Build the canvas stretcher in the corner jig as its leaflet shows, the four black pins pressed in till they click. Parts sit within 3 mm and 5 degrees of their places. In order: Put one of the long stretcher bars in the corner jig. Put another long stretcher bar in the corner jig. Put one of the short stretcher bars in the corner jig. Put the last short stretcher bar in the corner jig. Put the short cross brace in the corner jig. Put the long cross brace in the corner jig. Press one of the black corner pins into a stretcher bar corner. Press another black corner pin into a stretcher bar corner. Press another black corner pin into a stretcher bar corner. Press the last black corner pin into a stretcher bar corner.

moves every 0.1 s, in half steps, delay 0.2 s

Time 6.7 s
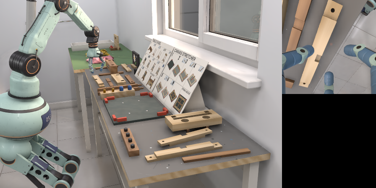C518 R416619744500600499402500478058t500463647i532518647m468518647e386507679

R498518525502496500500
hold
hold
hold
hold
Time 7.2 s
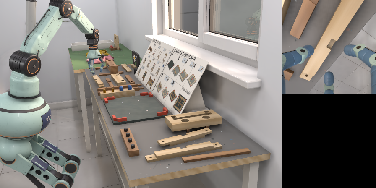C518 R414624757500600500405500469058t500463647i532518647m468518647e386514689

R500510488
R498522474
R497536462
R496546460
R498548474500498500500
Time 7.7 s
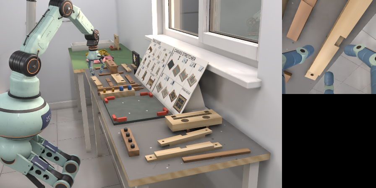C518 R414626754500600500405500469058t500463647i532518647m468518647e387513688

R499546492
R500536500
R500526500
R500512500
hold
